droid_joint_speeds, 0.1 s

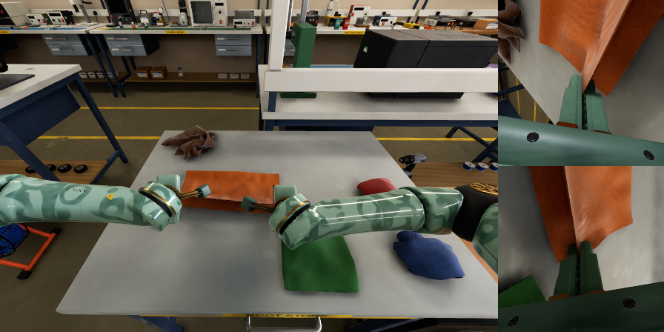R joints 83 29 -95 123 61 -113 42, 511 -81 830, 69 0 -73, 73 1 69, 2. L joints 94 45 -106 125 59 -103 38, 540 206 836, 69 17 -70, -71 0 -70, 2. Torso joints 229. Base. Head 0 43. Camera 197 0 1268, 73 0 -68, 0 -100 0

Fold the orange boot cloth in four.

[-0.01, 0.03, 0.01, 0.00, -0.04, 0.08, -0.03, 1.00, -0.01, 0.00, -0.01, 0.02, -0.04, -0.03, 0.04, 1.00, 0.000, 0.000, 0.000, 0.00, 0.00, 0.00]
